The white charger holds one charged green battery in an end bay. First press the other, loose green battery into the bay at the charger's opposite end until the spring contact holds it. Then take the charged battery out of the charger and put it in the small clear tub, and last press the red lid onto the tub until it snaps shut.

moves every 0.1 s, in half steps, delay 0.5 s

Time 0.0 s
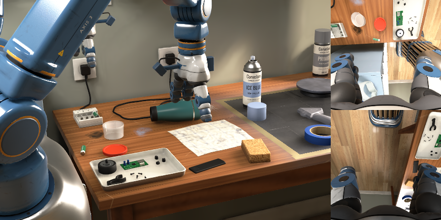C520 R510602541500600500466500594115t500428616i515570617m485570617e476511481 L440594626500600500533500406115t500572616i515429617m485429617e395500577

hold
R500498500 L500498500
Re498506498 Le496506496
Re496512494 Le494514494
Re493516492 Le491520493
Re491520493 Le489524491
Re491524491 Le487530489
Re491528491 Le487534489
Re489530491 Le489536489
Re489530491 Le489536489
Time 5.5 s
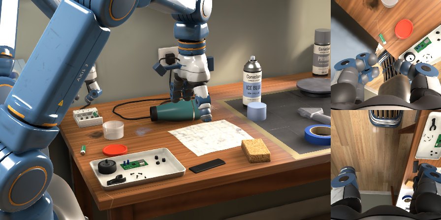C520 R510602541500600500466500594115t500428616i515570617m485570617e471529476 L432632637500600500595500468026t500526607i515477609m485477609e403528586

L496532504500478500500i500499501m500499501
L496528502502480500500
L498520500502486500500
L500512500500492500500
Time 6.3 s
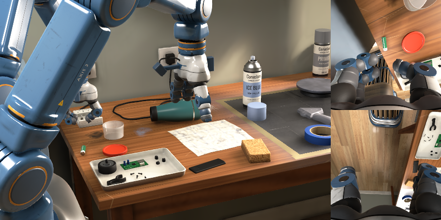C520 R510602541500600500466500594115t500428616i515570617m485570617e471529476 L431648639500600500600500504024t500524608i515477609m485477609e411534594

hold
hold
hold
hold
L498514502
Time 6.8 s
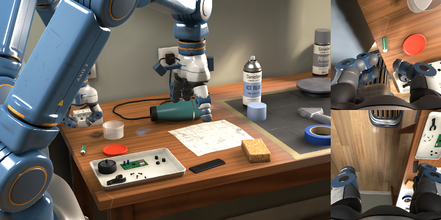C520 R510602541500600500466500594115t500428616i515570617m485570617e471529476 L431649639500600500600500506024t500524608i515477610m485477610e411534594

L496530504
L496546504
L496558504
L494560506
L494556506
L496544504
L498532502
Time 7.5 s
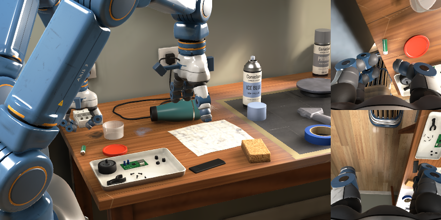C520 R510602541500600500466500594115t500428616i515570617m485570617e471529476 L430655639499600500600501506024t500524608i515477610m485477610e414538598

L500524500
L500520498
L500516498
L500512500
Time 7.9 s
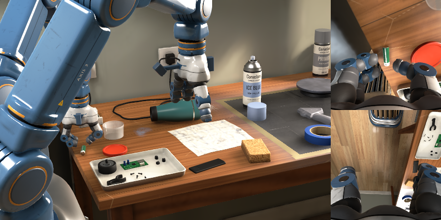C520 R510602541500600500466500594115t500428616i515570617m485570617e471529476 L429667641499600500600501506024t500524608i515477610m485477610e417546604

hold
hold
hold
L496506500500500500500t500497501i500505500m500505500
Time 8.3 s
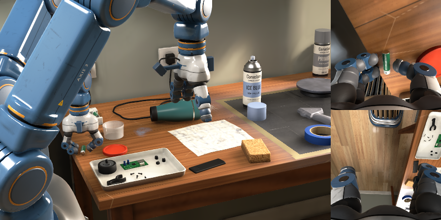C520 R510602541500600500466500594115t500428616i515570617m485570617e471529476 L430672641500600500600500506024t500524607i515477610m485477610e418549607

hold
Lt500497501i500505500m500505500
Lt500497501i500505500m500505500
Lt500497501i500505500m500505500
Lt500497501i500505500m500505500
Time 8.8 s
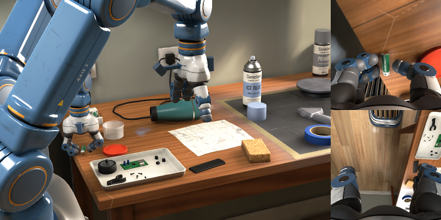C520 R510602541500600500466500594115t500428616i515570617m485570617e471529476 L430672641500600500600500506023t500523607i515477610m485477610e418549607

Lt500496501i500506501m500506501
Lt500501501i500504501m500504501
Lt500498498i500503497m500503497
Lt500494495i500505494m500505494
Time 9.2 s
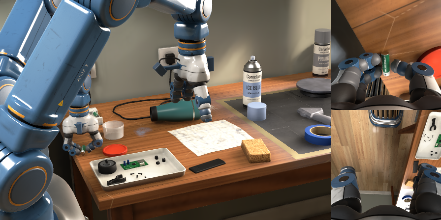C520 R510602541500600500466500594115t500428616i515570617m485570617e471529476 L430672641501600500600499506014t500519607i515483610m485483610e418549607

Lt500490493i500507493m500507493
Lt500491494
hold
hold
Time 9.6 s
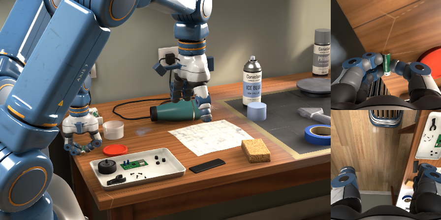C520 R510602540500600500466500594115t500428616i515570617m485570617e471529476 L429672641500600500600500506009t500518608i515487611m485487611e418549607

L498500498
L498498498
L498494500
L500488500
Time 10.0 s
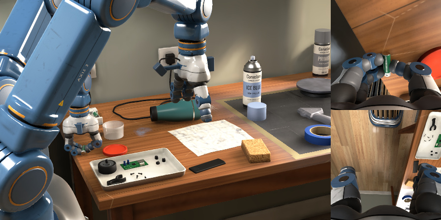C520 R510602541500600500466500594115t500428616i515570617m485570617e471529476 L430673641500600500600500506007t500517606i515487608m485487608e418549607

L500480502500504500500
L499474508500510500500
L496462522500530500500
L495450536498548500500
L493452547498562500500
L494460551500568500500
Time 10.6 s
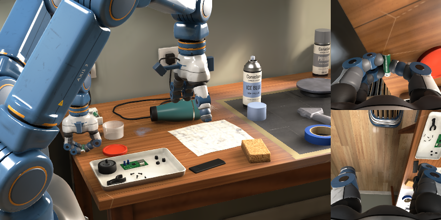C520 R510602541500600500466500594115t500428616i515570617m485570617e471529476 L429671641500600500600500505007t500517606i515487608m485487608e418548606

L492474553500570502500e473512514
L492486553500572502500
L492494551500572500500
L494494551500570500500
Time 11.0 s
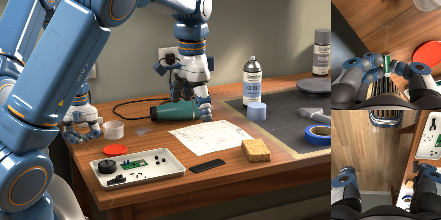C520 R510602541500600500466500594115t500428616i515570617m485570617e471529476 L429662647500600499598500478007t500517606i515487608m485487608e412545605

L494494553500570502500
L494494553500572502500
L492496551500572500500
L492494551500570500500
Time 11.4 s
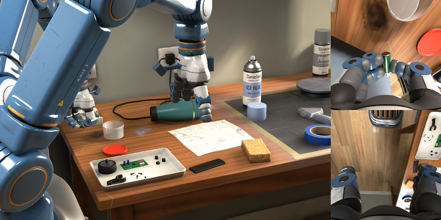C520 R510602541500600500466500594115t500428616i515570617m485570617e471529476 L427657658498600500571501430007t500517606i515487608m485487608e407548608

L494494551500570500500
L494494553502572502500
L492494553502572500500
L492494551500572500500
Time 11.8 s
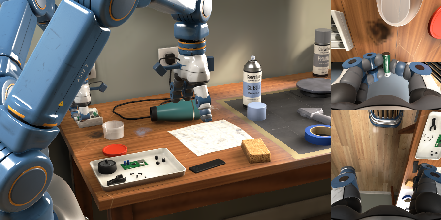C520 R510602541500600500466500594115t500428616i515570617m485570617e471529476 L426655670498600501524501403007t500517606i515487608m485487608e405555613

L492494551502572500500
L494494553502572500500
L494494553502570502500
L493496549502566502500
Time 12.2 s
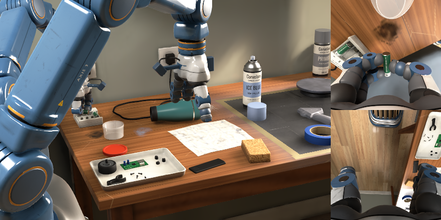C520 R510602541500600500466500594115t500428616i515570617m485570617e471529476 L425654682498600502470502405007t500517606i515487608m485487608e402563618

L495496538502552500500
L496496526500536500500
L499496512500518500500
L500500504502506500500
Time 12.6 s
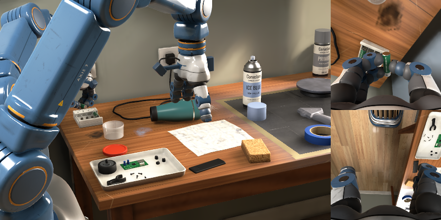C520 R510602541500600500466500594115t500428616i515570617m485570617e471529476 L423653694499600503424502435007t500517606i515487608m485487608e402575622

hold
hold
hold
hold
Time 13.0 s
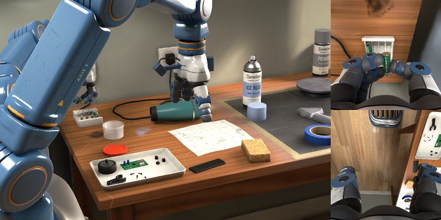C520 R510602541500600500466500594115t500428616i515570617m485570617e471529476 L422652701500600504406502465007t500517606i515487608m485487608e405586625

L498498498
hold
hold
hold
L498514500498500498500
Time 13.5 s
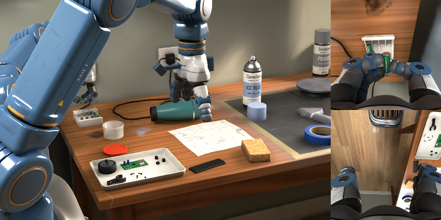C520 R510602541500600500466500594115t500428616i515570617m485570617e471529476 L422652701500600505406502466007t500517606i515487608m485487608e405585624

L494528500498502494500
L492544501497502492500
L490550501497502492500t500491494i500506496m500506496
L494542500
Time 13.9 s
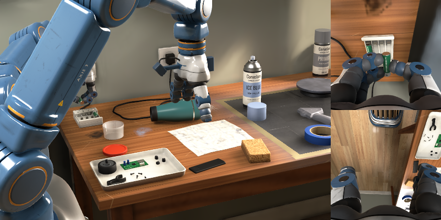C520 R510602541500600500466500594115t500428616i515570617m485570617e471529476 L422652701500600505406502466007t500517606i515487608m485487608e404584624

L498528500500500498500
L498516500
L498510502
L498512502
